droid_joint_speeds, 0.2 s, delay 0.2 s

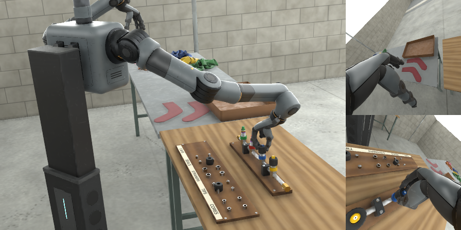R joints 16 56 -8 54 93 -91 -110, 430 -541 105, 0 0 -100, 7 100 0, 22, tips 17 27 124, 25 66 125, 6 66 124, -13 41 60. L joints 48 66 -19 123 63 -98 51, 562 229 530, 0 0 -100, -100 0 0, 96, tips 17 13 122, 29 -106 123, 6 -107 125, -18 -107 121. Torso joints 875. Base. Camera -1036 -1279 841, 73 59 -34, 61 -79 -7

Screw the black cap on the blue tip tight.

[-0.96, -0.04, 0.36, 1.07, -0.39, 1.41, 2.07, 0.93, 0.000, 0.000, 0.000, 0.000, 0.000, 0.000, 0.000, 0.000, 0.000, 0.000, 0.004, -0.008, -0.01, 0.00, -0.01, -0.01, -0.01, 0.02, -0.01, 0.00, 0.000, 0.000, 0.000, 0.000, 0.000, 0.000, 0.000, 0.000, 0.000, 0.000, 0.000, 0.000, 0.004, 0.000, 0.000, 0.00]
